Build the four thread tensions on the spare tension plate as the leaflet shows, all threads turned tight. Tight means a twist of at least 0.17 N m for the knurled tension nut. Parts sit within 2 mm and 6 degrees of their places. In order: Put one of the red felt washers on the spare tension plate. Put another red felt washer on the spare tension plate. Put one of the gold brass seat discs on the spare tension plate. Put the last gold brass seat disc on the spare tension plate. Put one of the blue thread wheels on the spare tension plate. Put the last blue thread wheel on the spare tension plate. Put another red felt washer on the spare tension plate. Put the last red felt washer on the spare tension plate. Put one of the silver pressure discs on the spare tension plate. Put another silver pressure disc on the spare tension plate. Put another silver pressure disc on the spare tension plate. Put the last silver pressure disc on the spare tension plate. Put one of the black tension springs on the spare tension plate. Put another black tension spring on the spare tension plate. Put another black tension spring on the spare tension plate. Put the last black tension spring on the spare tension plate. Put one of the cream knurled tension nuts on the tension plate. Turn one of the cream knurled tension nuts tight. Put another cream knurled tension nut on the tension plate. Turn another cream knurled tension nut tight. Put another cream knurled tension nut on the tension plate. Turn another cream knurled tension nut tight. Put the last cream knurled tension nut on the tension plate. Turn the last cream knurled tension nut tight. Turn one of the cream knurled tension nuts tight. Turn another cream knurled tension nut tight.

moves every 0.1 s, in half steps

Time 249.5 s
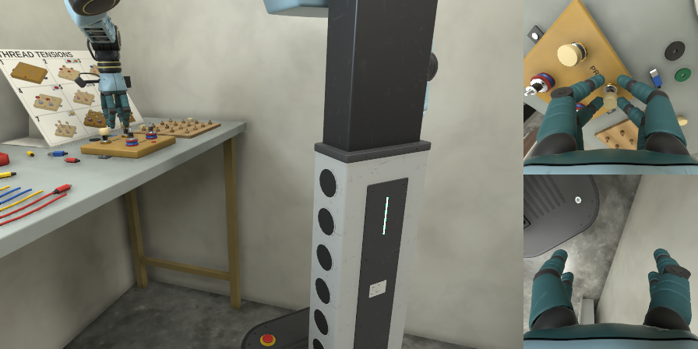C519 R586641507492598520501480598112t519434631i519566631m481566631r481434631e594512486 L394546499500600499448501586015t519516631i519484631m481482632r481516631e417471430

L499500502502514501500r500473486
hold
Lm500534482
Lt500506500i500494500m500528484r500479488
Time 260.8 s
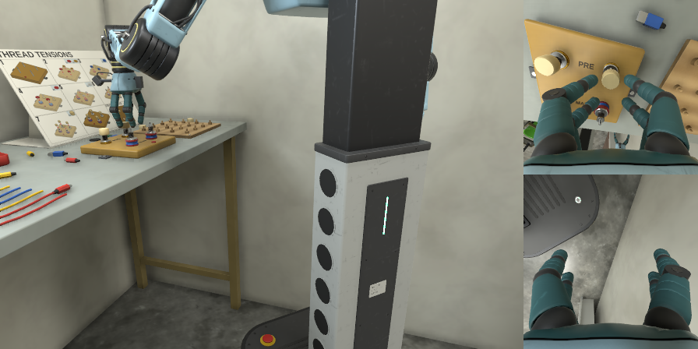C519 R586641507492598520501480598112t519434631i519566631m481566631r481434631e594512486 L402546501501600500500500600034t519525631i519475631m481476631r481525631e441500435

L500500515499404502500
L502500507499452502500
hold
hold
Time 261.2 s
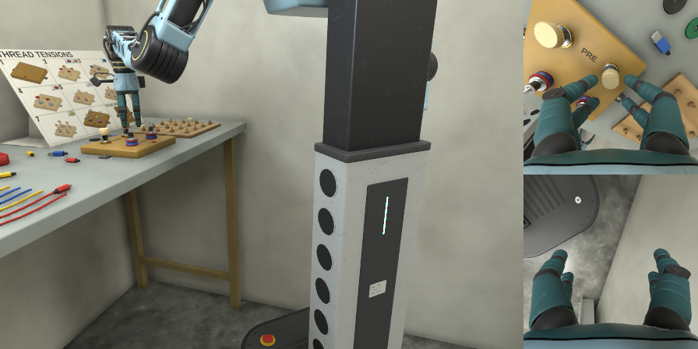C519 R586641507492598520501480598112t519434631i519566631m481566631r481434631e594512486 L402546503500600500469500595034t519525631i519475631m481476631r481525631e444503440

L503498499500500500500
Lt500494500i500505500m500505500r500495500
L503498499500502500500t500498500i500502500m500501500r500499500
L503498499500504500500t500495499i500507499m500507499r500493499
L503498499500506500500t500495500i500504500m500504500r500496500
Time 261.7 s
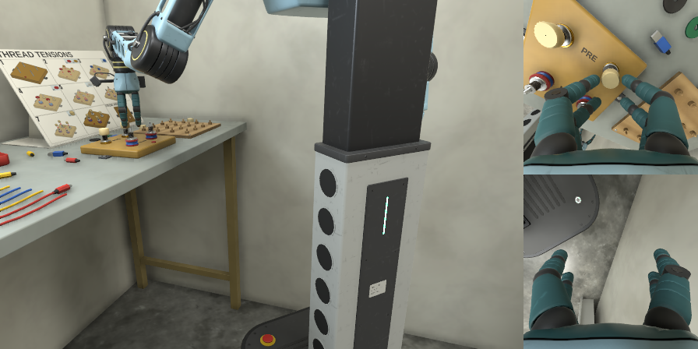C519 R586641507492598520501480598112t519434631i519566631m481566631r481434631e594512486 L403546503500600500470500595027t519521631i519479631m481478631r481522630e444503440

L501498498500506500500i500504500
L501498496500510500500t500499501i500499501m500503501r500497501
L502500494500520500500t500502500m500504501r500497501
L503500488500560500500i500499500r500496501
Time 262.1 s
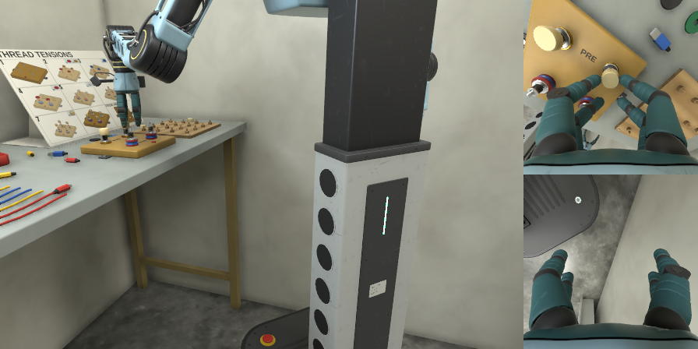C519 R586641507492598520501480598112t519434631i519566631m481566631r481434631e594512486 L403546503500600500476500597024t519519632i519479631m481483631r481517631e444502439

L501500481500602500500t500494498i500507498m500504498r500496498
L500498478500630500500t500489497i500513496m500509496r500491496e457466451
Re498500499 L496498477500640500500t500487496i500518494m500514494r500487494e453458451
L492498477501644498500m500511495
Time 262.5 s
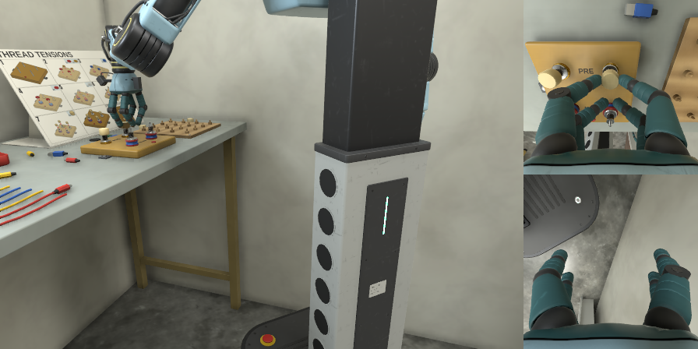C519 R586641507492598520501480598112t519434631i519566631m481566631r481434631e594512486 L402547500499600499543501590019t519517631i519481631m481492628r481509628e437497432

L487498480501644498500m500506497
L482498484501644498500r500496498
L478498489500644500500
L479498494500644500500
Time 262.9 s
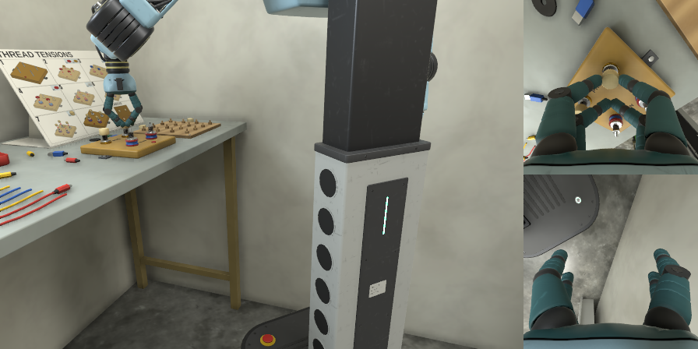C519 R586641507492598520501480598112t519434631i519566631m481566631r481434631e594512486 L399547497500600500597500524019t519517631i519482631m481494627r481507627e430489427

L477498499500644500500
L477498504501644498500
L479498509501644498500
L481498514500644500500
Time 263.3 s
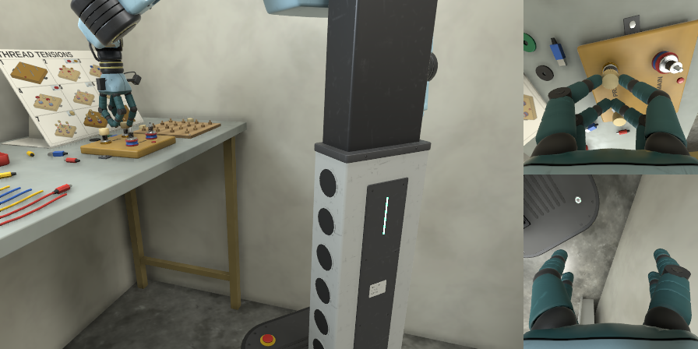C519 R586641507492598520501480598112t519434631i519566631m481566631r481434631e594512486 L395547498500600500580500440019t519517631i519482631m481494627r481507627e425483428

L486498518500644500500
L492498520500644500500
L496498522502644501500
L502498522502644501500
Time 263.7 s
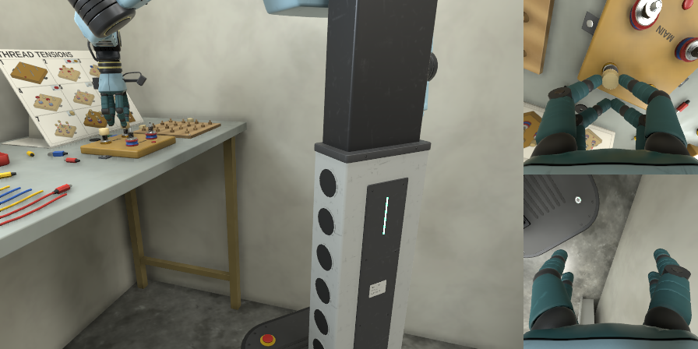C519 R586641507492598520501480598112t519434631i519566631m481566631r481434631e594512486 L393547501500600500505500400019t519517631i519482631m481494627r481507627e422480431

L506498522502644501500
L511500521500644500500
L516500519500644500500
L520498514500644500500
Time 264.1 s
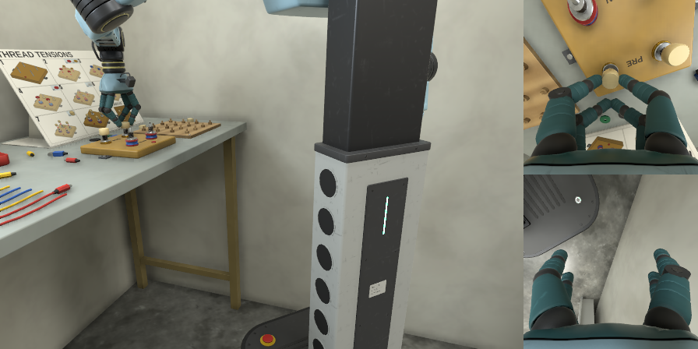C519 R586641507492598520501480598112t519434631i519566631m481566631r481434631e594512486 L395547505500600500426500432019t519517631i519482631m481494627r481507627e420478434

L523498511500644500500
L524498505500644500500
L526498500500644500500
L526498495500644500500
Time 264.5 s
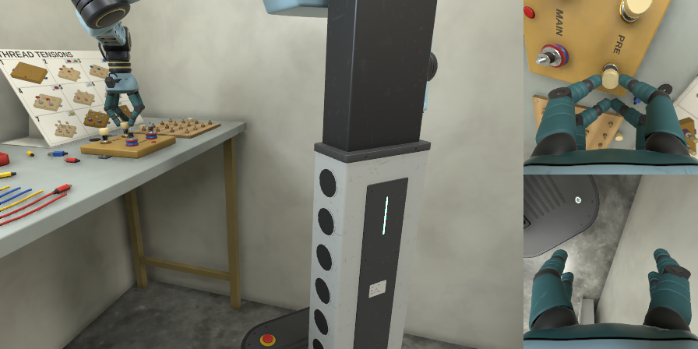C519 R586641507492598520501480598112t519434631i519566631m481566631r481434631e594512486 L398547506500600500401500514019t519517631i519482631m481494627r481507627e419475434

L523500490500644500500
L521498485501644498500
L517498483501636498500
L512498485500596500500
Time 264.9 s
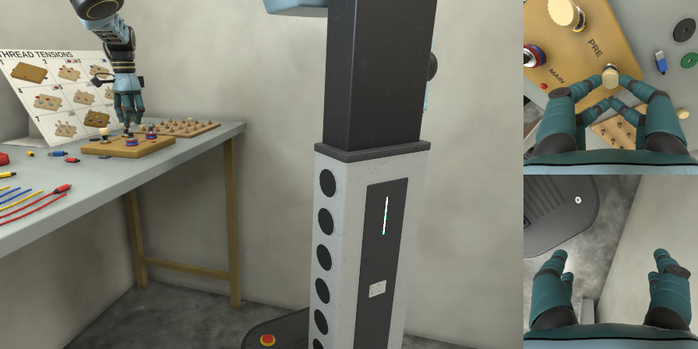C519 R586641507492598520501480598112t519434631i519566631m481566631r481434631e594512486 L402547504500600500447500585019t519517631i519482631m481494627r481507627e417472432

hold
hold
Lt499491497i501514495m500502499r500498499
Lt499494498i501509497m500497501r500503501
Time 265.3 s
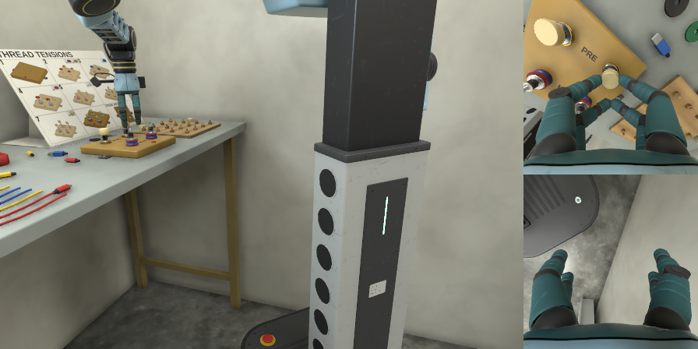C519 R586641507492598520501480598112t519434631i519566631m481566631r481434631e594512486 L402547503500600500466500594019t519517631i519482631m481494627r481507627e417471431

Lt499496499i501505498
L503500499500496500500t500499499i500502499m500499500r500501500
L502500501500486500500t501501500i500499500
L499498508500444500500t501502500i500497500m500499500r500501500
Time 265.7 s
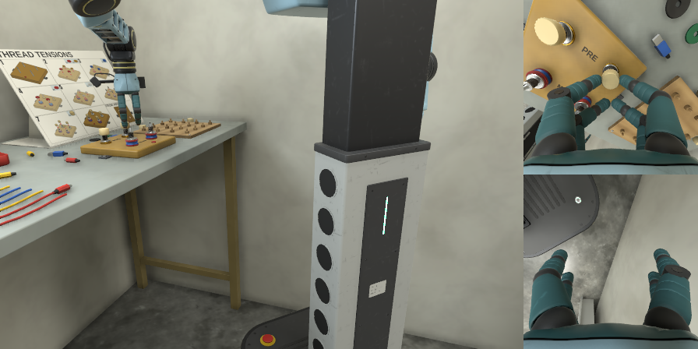C519 R586641507492598520501480598112t519434631i519566631m481566631r481434631e594512486 L402547503500600500463500593022t519519631i519481631m481492627r481509628e417471431

L493498512500400500500t500504500i500495500m500496500r500504500
L488498515500370500500t500507500i500493500m500488502r500511502
L484498513500358500500t499505500i500497500m500487503r500512503
L482498508500356500500t499502500m500489503r500511503
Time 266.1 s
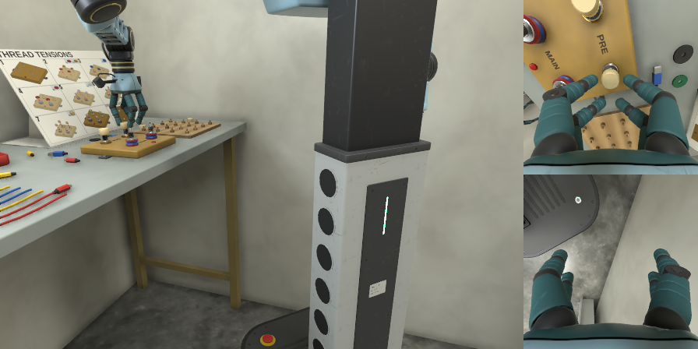C519 R586641507492598520501480598112t519434631i519566631m481566631r481434631e594512486 L400547505500600500413500549034t519525631i519475631m481483629r481517629e418474433

L479498505500354500500m500493502
L479498498500356500500m500496501r500504501
L481498493499356502500
L481498488499356502500
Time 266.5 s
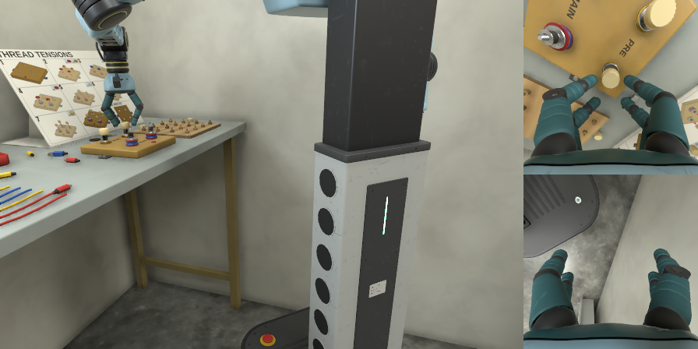C519 R586641507492598520501480598112t519434631i519566631m481566631r481434631e594512486 L396547506501600500407500463034t518525631i519475631m481477631r481523631e420477435

L485498483499354502500m500499500r500501500
L488498480500354500500
L492498477500354500500
L496498477500356500500
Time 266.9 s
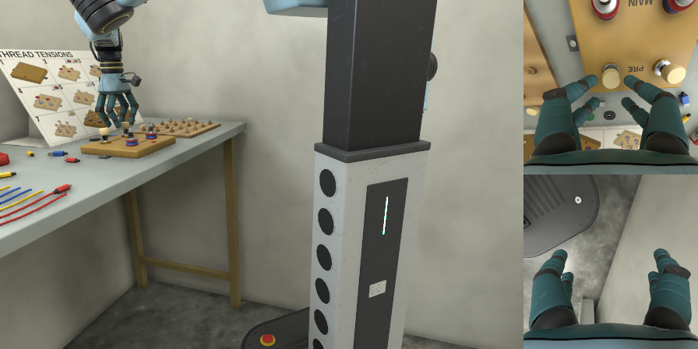C519 R586641507492598520501480598112t519434631i519566631m481566631r481434631e594512486 L393547503501600500470500405034t518525631i519475631m481476631r481524631e421479433

L503498475499356502500
L509498478499356502500
L513498477499354502500
L516500481500354500500
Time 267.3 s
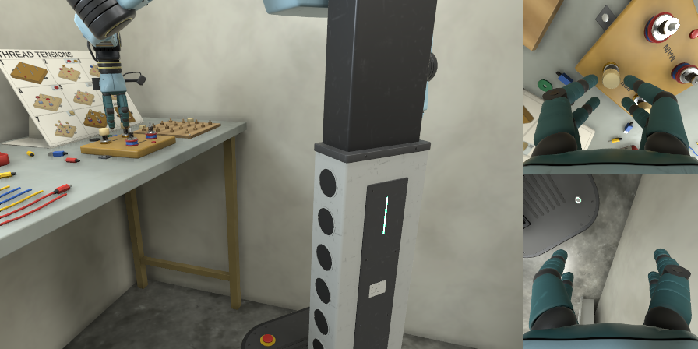C519 R586641507492598520501480598112t519434631i519566631m481566631r481434631e594512486 L394547499500600500555500416034t518525631i519475631m481476631r481524631e423481429

L519500484500354500500
L522500487500356500500
L524498492500356500500
L527498498500356500500
